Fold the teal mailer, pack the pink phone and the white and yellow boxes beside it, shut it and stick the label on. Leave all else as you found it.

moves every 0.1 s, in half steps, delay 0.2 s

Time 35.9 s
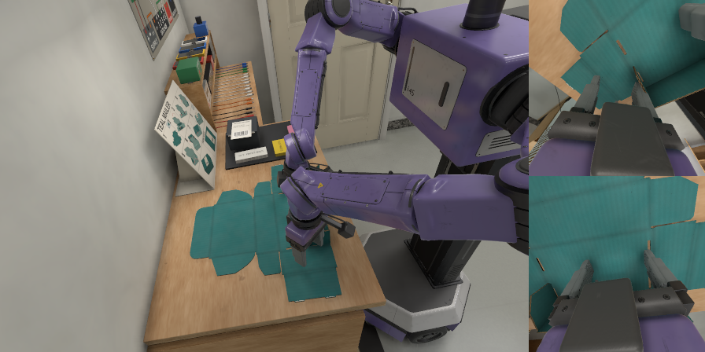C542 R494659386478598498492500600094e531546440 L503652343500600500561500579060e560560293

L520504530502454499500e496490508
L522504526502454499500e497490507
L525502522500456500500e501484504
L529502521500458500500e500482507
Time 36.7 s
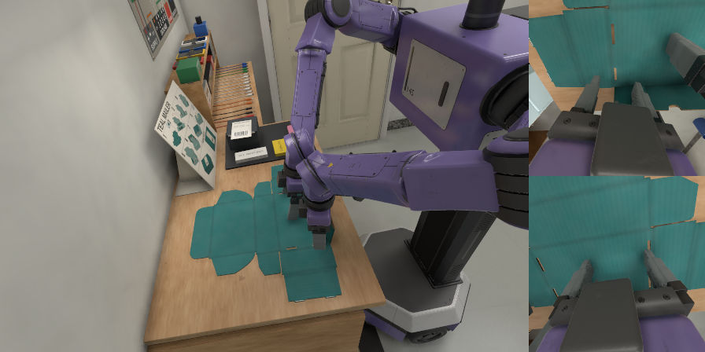C542 R494659386479598498492500600094e531546440 L513652352499600499512501599059e559555296

hold
hold
hold
L479504476
L460504445501498497500
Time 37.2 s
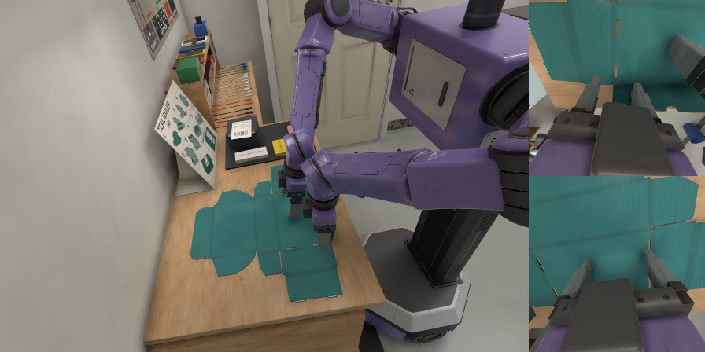C542 R494659386479598498491500600094e530546441 L513652352499600500507500600059e559554296

L466502417501484497500e531516467
L485502414502472499500
L464504433503472498500
L422504459504480499500
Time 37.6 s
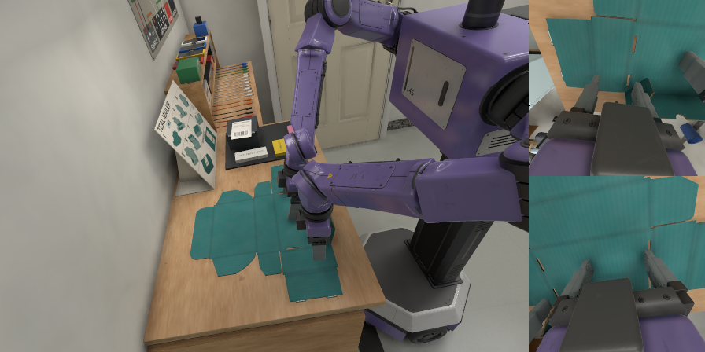C542 R494659386479598498491500600094e531546440 L509652340500600500499500600060e564556292

L386510481504488499500e447526536
L376518495507490500500
L379530507507492500500
L389536517508492502500
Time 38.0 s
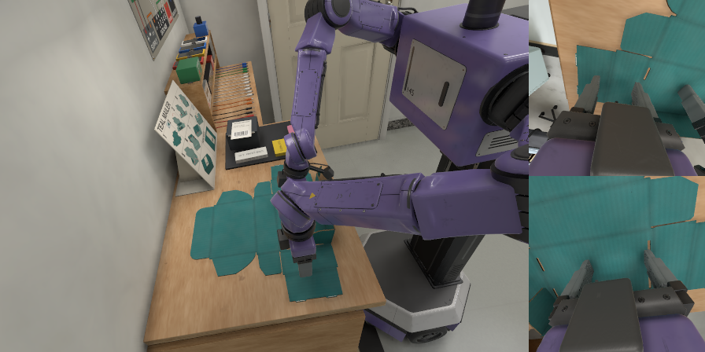C542 R494659386479598498491500600094e531546440 L491654335501600504487496599060e557560296

L423530518
hold
hold
hold
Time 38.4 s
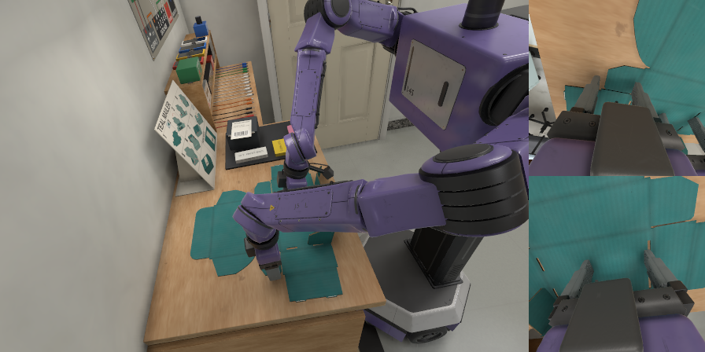C542 R494659386479598498491500600094e531546440 L479658338500600507485493599060e548566305

hold
hold
L494506499
hold
hold
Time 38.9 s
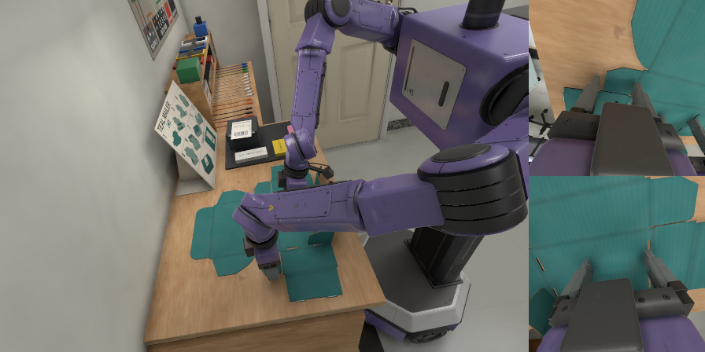C542 R494659386479598498491500600094e531546440 L479658338499600507485493599060e548566305

hold
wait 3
L496514501
L497520502
L497522502
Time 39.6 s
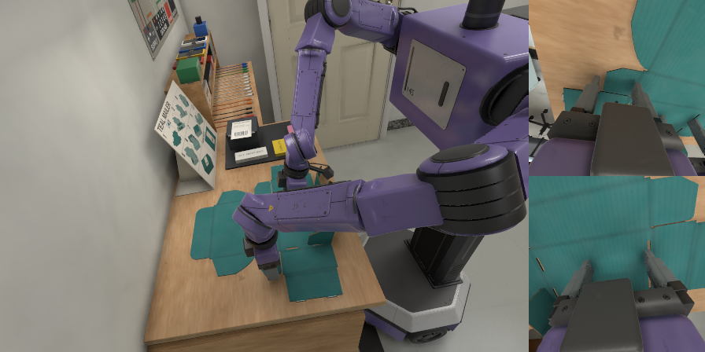C542 R494659386479598498491500600094e531546440 L479658338499600507485493599060e548567305

L495514503
L496510508
L495510513
L495508518
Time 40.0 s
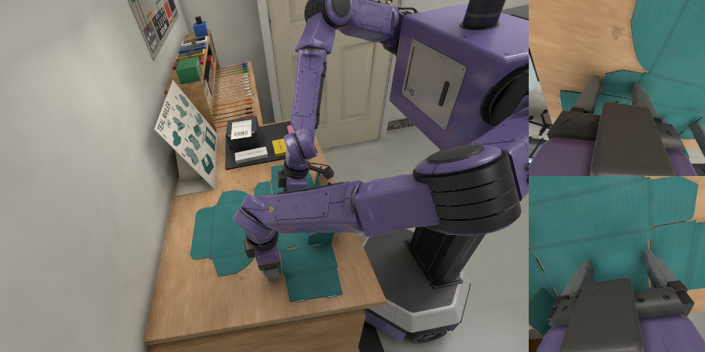C542 R494659386478598498491500600094e531546440 L479660338499600506485494599060e547567306

L496508522
L495508518
hold
R503528501 L495504513506500494500
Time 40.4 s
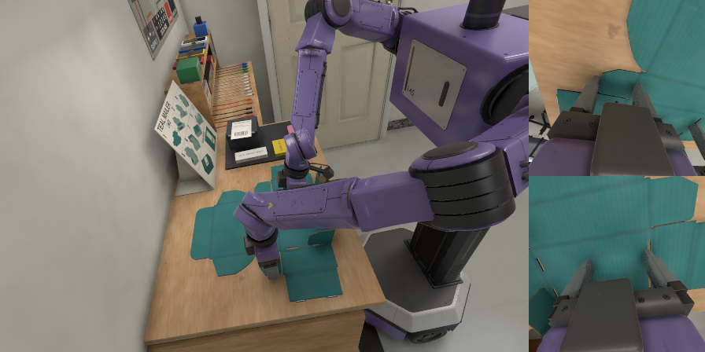C542 R494659386478598498491500600094e530546440 L479660340499600505485495599061e547567307

L495502513505500487500
L495498513507500478500e481528522
L496498515507502471500
L497496514508508468500
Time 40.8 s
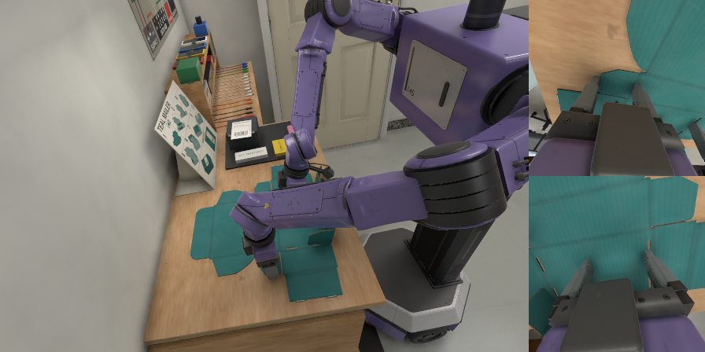C542 R494659386479598498491500600094e531546441 L479660340506600505485496599061e545569310

L500496514509514470500
L501490516517522482500
L503486515523524494500
L500478517528516503500
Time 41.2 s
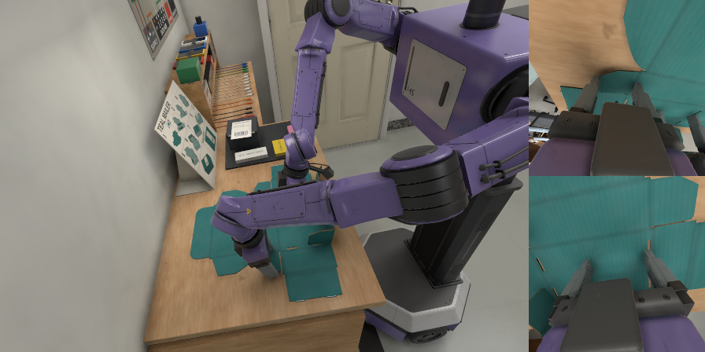C542 R494659386479598498491500600094e531546440 L479658340525597508492494599061e541574317

L497472521528502505500
L496464529524492503500
L492462539517490500500
L492468549503494498500
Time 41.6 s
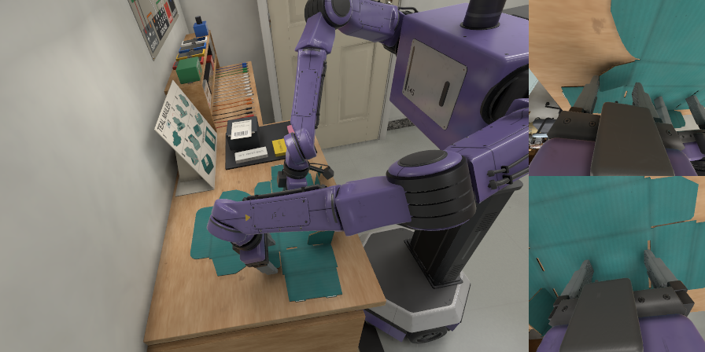C542 R494659386479598498491500600094e530546441 L479653342522595520496481598061e543573312

L489476551493498497500
L490488550492500498500
L491502544494500499490e486500529
L492514539e490512521
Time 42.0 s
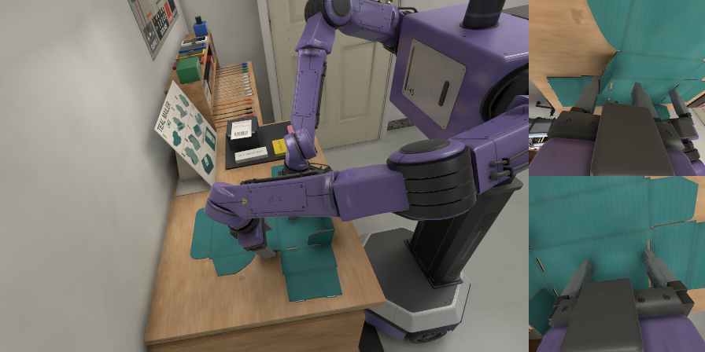C542 R494659386479598498491500600094e531546440 L479648351523596519493482598060e541569316

L493522536502500499490
L492530532
L494536531502500499496
L495544525500500500500
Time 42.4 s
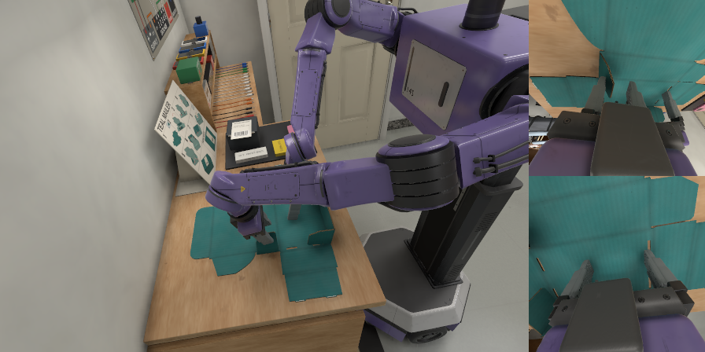C542 R494659386479598498491500600094e531546441 L478650357523596519493482598040e540572320

L495544518
L497534509
L495518503
hold
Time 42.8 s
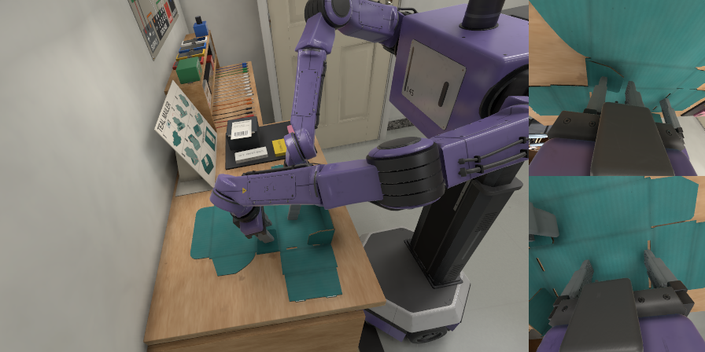C542 R494659386479598498491500600094e531546440 L478657361523596518493483598036e538575323

hold
hold
L497486488494500499500
L498466472489500498500
L499462452484500498500
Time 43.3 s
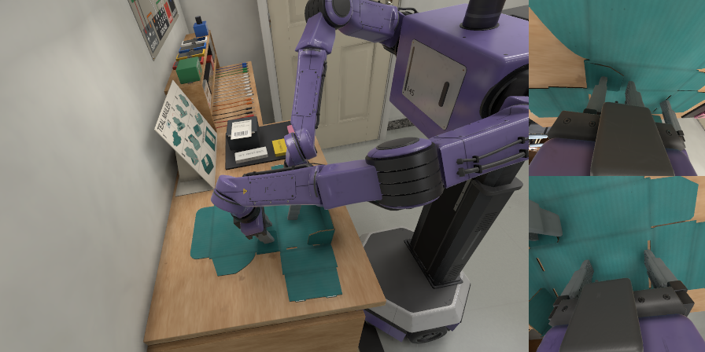C542 R494659386478598498491500600094e531546440 L478657361523596517493484598036e538575323

L500476440482500498494
L496500440482500498500
L491516451482500498500
L490518471
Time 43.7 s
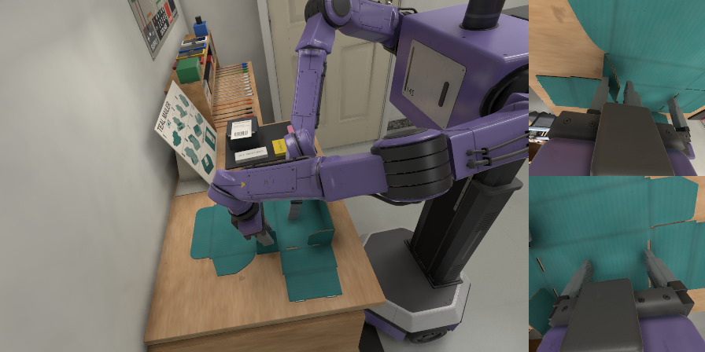C542 R494659386478598498491500600094e531546440 L478652351523597506493496600030e539570321

L493512486
hold
L496504498499500498495
hold
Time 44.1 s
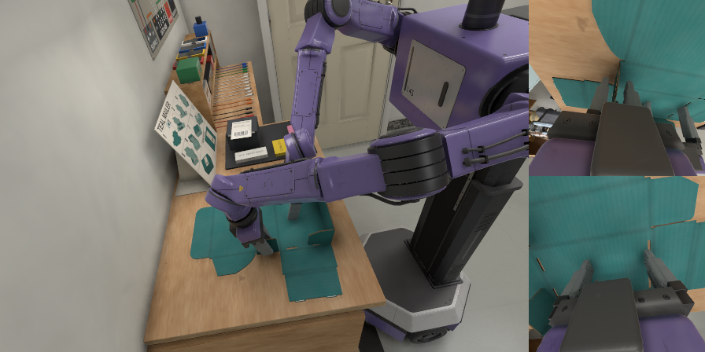C542 R494659386479598498491500600094e531546440 L477653348524597502493500600030e538571323

L496504501500500500495
L497504499500500500495e503504493
L496504498500500500495
hold
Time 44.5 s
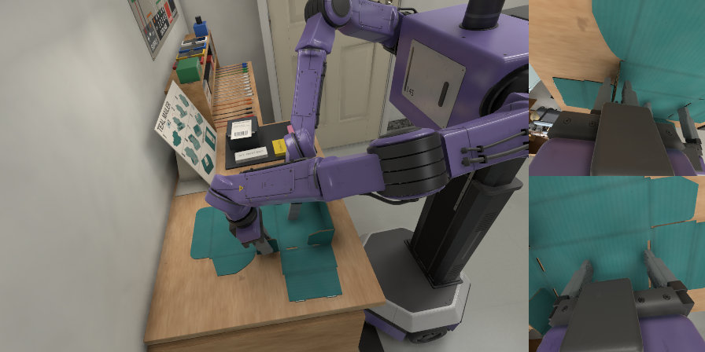C542 R494659386479598498491500600094e531546440 L477653348524597502493500600018e538571323

hold
hold
L497502499500500500495
hold
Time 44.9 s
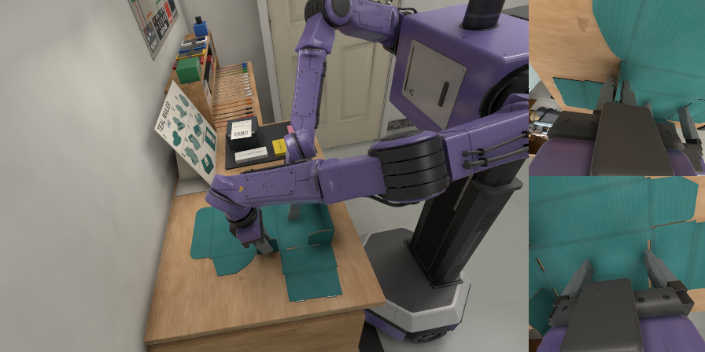C542 R494659386479598498491500600094e531546440 L477653348524597502493500600018e538572322

L496502498500500500496
hold
L496504498502500499497
hold
